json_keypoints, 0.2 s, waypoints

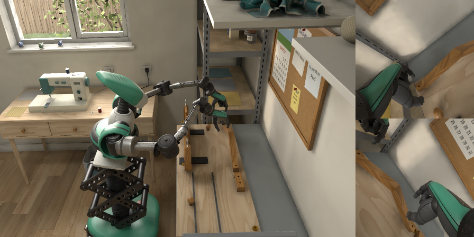R 656 -26 198, 23 -16 -96, 94 29 17, 26, tips 15 18 125, 15 76 126, 6 43 74, -10 40 66, -21 39 60. L 666 218 175, 0 0 -100, -100 0 0, 39, tips 15 -10 125, 15 -85 125, 6 -43 74, -10 -40 66, -21 -39 60. Base. Camera 427 -1522 1185, -2 85 -52, 100 0 -3
{"right": {"points": [628.9, -6.6, 313.6, 634.1, -32.6, 194.3, 677.8, -19.2, 202.3], "thumb": [14.8, 18.2, 124.9], "index": [14.8, 76.0, 125.7], "middle": [5.8, 43.2, 73.9], "ring": [-9.8, 39.9, 65.9], "little": [-20.9, 39.3, 59.6]}, "left": {"points": [665.7, 218.2, 294.6, 635.9, 217.7, 174.7, 695.2, 217.8, 174.6], "thumb": [15.1, -9.8, 124.6], "index": [14.6, -84.6, 125.3], "middle": [6.5, -43.5, 73.9], "ring": [-10.2, -39.9, 66.4], "little": [-21.3, -39.0, 60.0]}, "base": [0.0, 0.0, 0.000]}

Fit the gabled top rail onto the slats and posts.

{"right": {"points": [688.1, -77.4, 254.5, 666.3, -86.3, 133.1, 725.7, -81.3, 136.8], "thumb": [14.8, 9.1, 124.8], "index": [15.1, 84.7, 125.6], "middle": [5.7, 43.2, 74.0], "ring": [-9.8, 39.7, 65.6], "little": [-20.6, 39.3, 59.7]}, "left": {"points": [709.7, 216.4, 221.7, 679.8, 214.7, 101.8, 739.3, 214.4, 101.7], "thumb": [15.1, -9.6, 124.6], "middle": [6.2, -43.8, 73.7], "ring": [-10.2, -40.0, 66.5], "little": [-21.2, -39.7, 59.3]}, "base": [0.1, -0.7, 0.000]}
